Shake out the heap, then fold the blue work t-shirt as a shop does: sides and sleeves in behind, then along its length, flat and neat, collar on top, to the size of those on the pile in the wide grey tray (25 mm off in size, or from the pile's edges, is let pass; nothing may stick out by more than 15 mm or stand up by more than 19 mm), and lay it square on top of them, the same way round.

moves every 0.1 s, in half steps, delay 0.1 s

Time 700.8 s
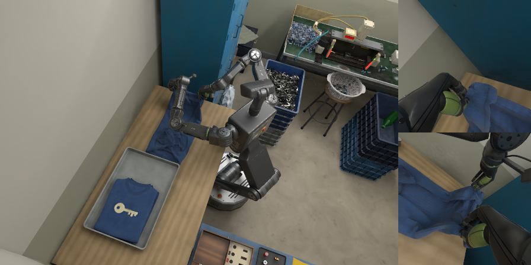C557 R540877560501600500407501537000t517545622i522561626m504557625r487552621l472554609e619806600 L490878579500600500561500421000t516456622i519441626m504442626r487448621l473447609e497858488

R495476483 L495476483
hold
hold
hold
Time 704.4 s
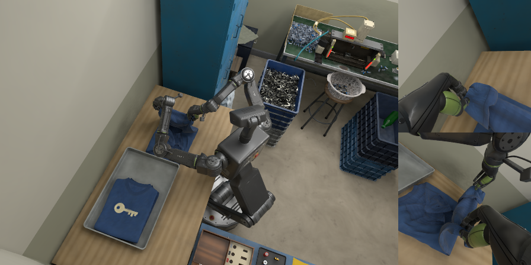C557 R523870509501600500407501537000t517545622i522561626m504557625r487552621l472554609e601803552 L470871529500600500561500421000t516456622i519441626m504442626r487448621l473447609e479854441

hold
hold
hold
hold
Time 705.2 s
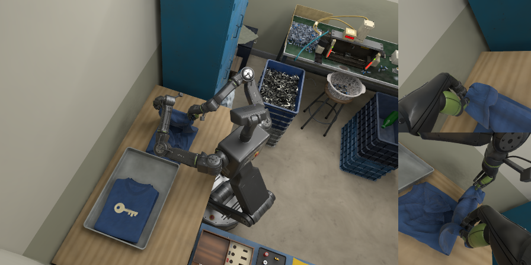C557 R523870509501600500407501537000t517545622i522561626m504557625r487552621l472554609e601802551 L470871530500600500561500421000t516456622i519441626m504442626r487448621l473447609e479854441

hold
hold
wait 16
R495514483 L495514485502500502500
R488532470500498502500 L490532469505500503500
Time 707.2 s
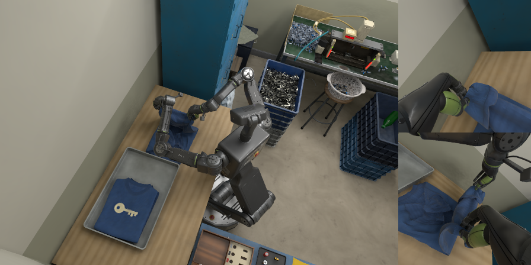C557 R523871509501600500407501537000t517545622i522561626m504557625r487552621l472554609e599803551 L470871529500600500561500420000t516456622i519441626m504442626r487448621l473447609e479855439

R485540462 L485540460505500503500
R487540462500498500500 L485538462505500503500
R487538462500496502500 L487538464505500505500
R488538466 L488538466505502505500
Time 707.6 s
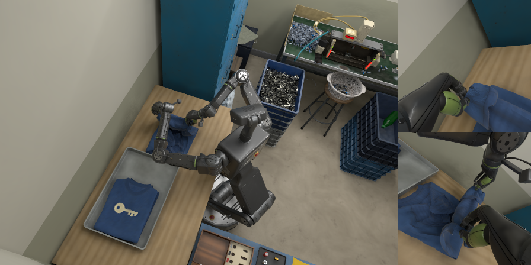C557 R519880501501600500406501535000t517545622i522561626m504557625r487552621l472554609e589807547 L467880521497600504561505421000t516456622i519441626m504442626r487448621l473447609e477862428

R488540468500498502500 L488538466505502503500
R488540468500498500500 L488540468505500503500
R488538470500496500500 L490540469505500503500
R490538469 L490538467505500503500
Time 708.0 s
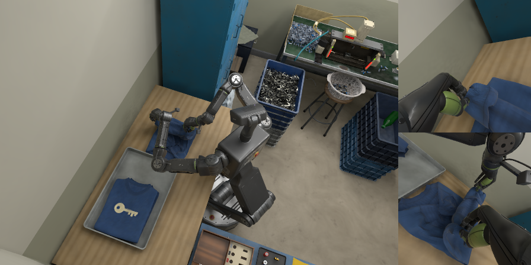C557 R516889493500600500406500533000t517545622i522561626m504557625r487552621l472554609e581812543 L464889514494600508560510421000t516456622i519441626m504442626r487448621l473447609e477867417

R490540469500498500500 L490538467505500505500
R491536471500496500500 L490536469505500505500
R495522483 L494522481
hold
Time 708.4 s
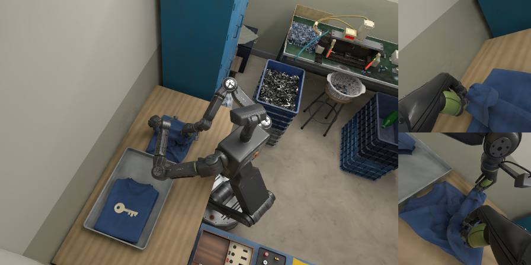C557 R514897487501600500405500530000t517545622i522561626m504557625r487552621l472554609e575817540 L461898508491599511560514421000t516456622i519441626m504442626r487448621l473447609e478870408

L504498501
hold
hold
hold
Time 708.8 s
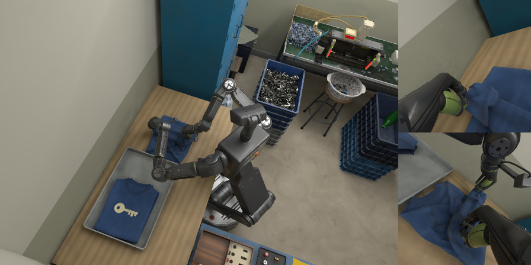C557 R514897487500600500405500530000t517545622i522561626m504557625r487552621l472554609e575817540 L461898508491599511559514421000t516456622i519441626m504442626r487448621l473447609e478870408

L500498500
L500498500
hold
hold
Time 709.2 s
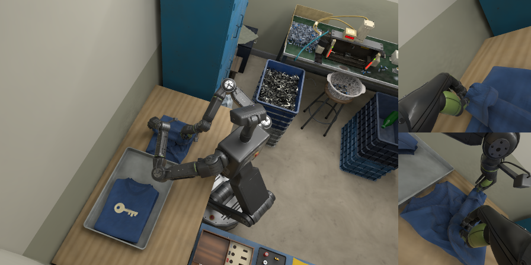C557 R513897487500600500405500530000t517545622i522561626m504557625r487552621l472554609e575817540 L461898508491599511559514421000t516456622i519441626m504442626r487448621l473447609e478870408

R503506493504500499500 L500504490502500502500
R501516486508500499500e479516483 L499514482505498503500
R499520482510500498500e474526482 L498518476505498503500
R499518484510500498500e474528478 L500518476505500503500
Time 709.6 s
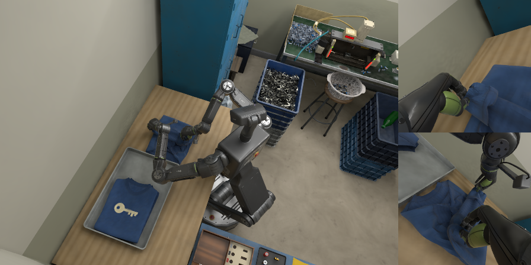C557 R513900485501600505405500530000t517545622i522561626m504557625r487552621l472554609e571820537 L460901504490599513560517422000t516456622i519441626m504442626r487448621l473447609e479871403

R501518486509502496500e476526480 L500516478505500503500
R501518486509500496500e476528478 L500516480505500503500
R501518486510500498500e478526478 L498516478505500503500
R499518486510500498500e477528476 L498516478505500503500
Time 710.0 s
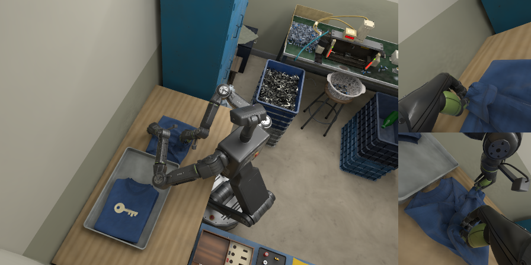C557 R513905482504599512405500531000t517545622i522561626m504557625r487552621l472554609e566825533 L459905500488598517559521422000t516456622i519440626m504442626r487448621l473447609e481872396

R501520486509500496500e480530479 L498518478503500504500
R501516486509500496500e482524479 L498514480503500504500
R503510491e487518482 L501510486
L503500495502500502500
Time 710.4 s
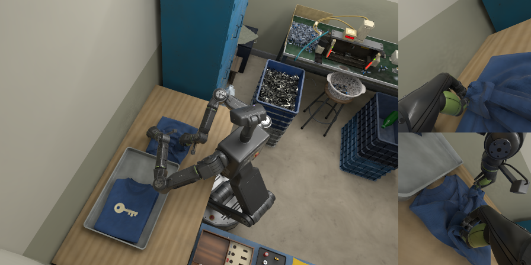C557 R513908480506598519405500531000t517545622i522561626m504557625r487552621l472554609e563830529 L459908496486597519559524423000t516456622i519440626m504442626r487448621l473447609e482872391

R502498500
hold
L502498500
hold
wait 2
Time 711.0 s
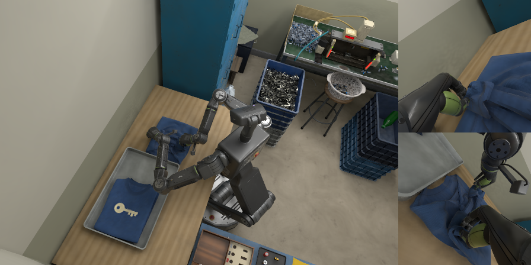C557 R513908480506598518405500531000t517545622i522561626m504557625r487552621l472554609e563831529 L459908496485597520559524423000t516456622i519440626m504442626r487448621l473447609e482872391

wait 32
R502496498508500499500e492512489 L502496498505500505500
R501494496517500495500e484526477 L501494494512500510500
R501494492519500493500e484528477 L501494492514500512500
R499494494517500493500e486528478 L503494493514500510500
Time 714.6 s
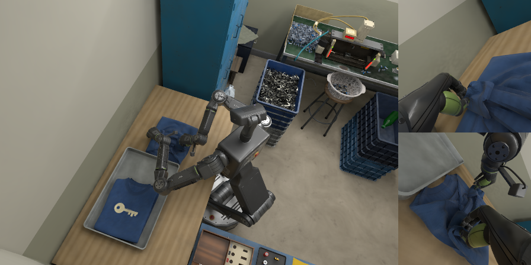C557 R512908479508596526405500531000t517545622i522561626m504557625r487552621l472554609e560835525 L458908495481595525558531424000t516456622i519440626m504442626r487448621l473447609e484872387

R502496498511500496500t501514493i499486495m500496498r500504501l500504500 L504494497509500506500t502485493i501514495m500505497r500496500l499496501
Rt499496500i499498498m500505500r500511501l500508500 L504496499t500504500i502501498m500496499r500489501l499493500
Rt498482502i499507499m500510500r501510500l499513500 Lt499517503i501492500m500490500r500484500l498486500
Rt498479503i499509500m500510501r500512499l500511500 Lt499520503i500490500m500490500r500488500l500490500
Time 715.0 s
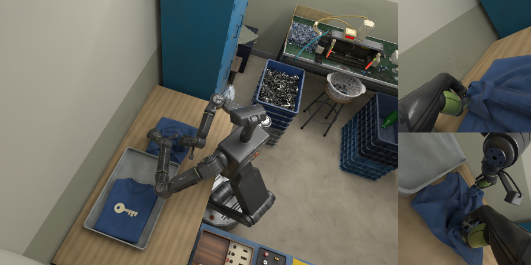C557 R512907479511594533405500531002t516543622i521560625m504560625r487559622l472560609e559836524 L458907495477593530556537426003t516458622i521441625m504440625r487441622l472442609e484873386

R502498500t499482502i500509500l501508500 Lt499518502l500492500
Rt500493501i500503500m500503500l501504500 Lt500507501i500497500m500498500r500498500l501495500
Rt500499500 Lt500501500r500499500
hold
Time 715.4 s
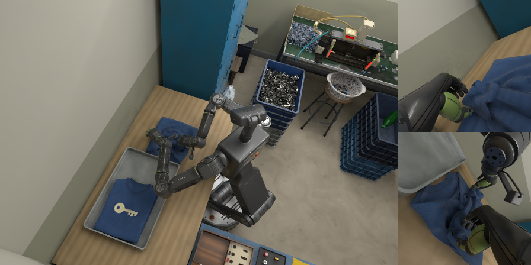C557 R512907479511594532405500531030t515524624i521569625m504569625r487569621l472570610e559836523 L458907495478593530556537426030t515476625i521431626m504431625r487432622l472430609e484873386

Rt500501500
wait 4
R502494500 L502494500
R501482494e498510498 L501482494e496482489
R498468488e497518496 L498468486
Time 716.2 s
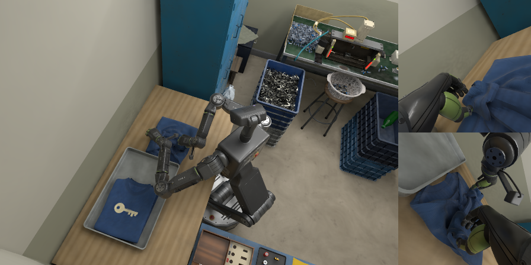C557 R512906478511594532405500531029t515525624i521569625m504569625r487569621l472570610e559837524 L458906494478593530556537426029t515475624i521431625m504432625r487431622l472430609e484871385

R497464484e497520496 L497462482
R499460486498500500500t500497500i500503500m500503500r500503500l500504500e498524500 L496458480498500500500t500503500i500497500m500497500r500497500l500496500
R503452495489500504500e510522523 L496452480493498495500
R509444506477500508500e522510545 L498446480488494490500t500502500i500498500
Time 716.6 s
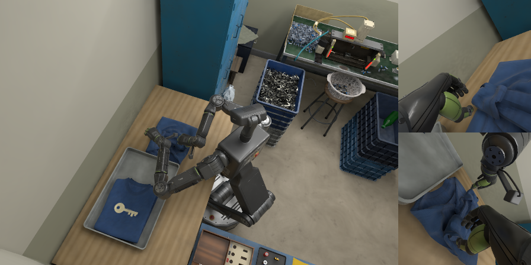C557 R511897475510595529405500531033t515523624i521571625m504571625r487571621l472573610e560841525 L457897490479594528557535426033t515477624i521429625m504429625r487429622l472427609e483865382

R510440512472500511500 L500444480486492488500
R510440512470500512500e534476551 L500442478486492488500e492484503
R512442510471500509500e535456547 L498444476486494488500e490472510
R510444508473500509500e536450540 L498446478486494490500
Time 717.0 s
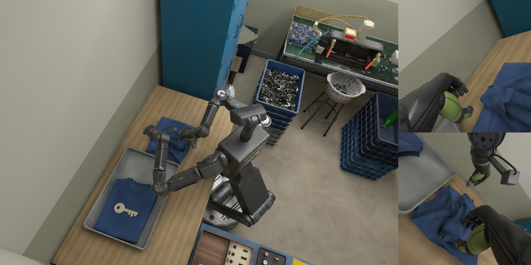C557 R513885477502600508405500531035t515522624i521571625m504572625r487572621l472574610e568837537 L457886485486598517564522426034t515478624i521429626m504429625r487428622l472426609e481860384

R507464505483500507500e525466526 L498464486491496494500
R504486501 L501488496
hold
L502498500
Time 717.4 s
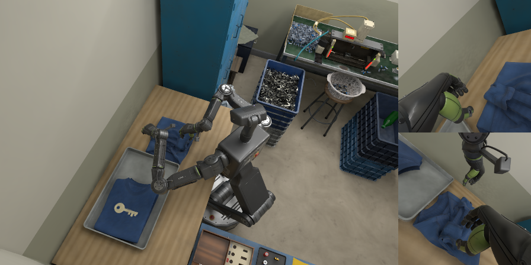C557 R513881478499600500405499531035t515522624i521571625m504572625r487572621l472574610e571832540 L456882483489599512566517427034t515478624i521429625m504429625r487428622l472426609e480857385

hold
hold
hold
R504498499498500498500
R505500495496500499500
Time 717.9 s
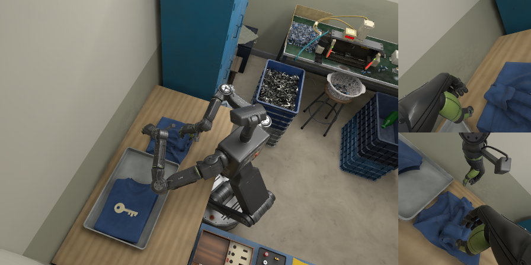C557 R514881477500600500405500531035t515522624i521571625m504572625r487572621l472574610e571833540 L456882483489599512566517427034t515478624i521429626m504429625r487428622l472426609e480857385

R506504489489500498500e500504500
R509506482485502497500e503498504
R512508477479502494500e505502507
R515510471472502493500e505510507
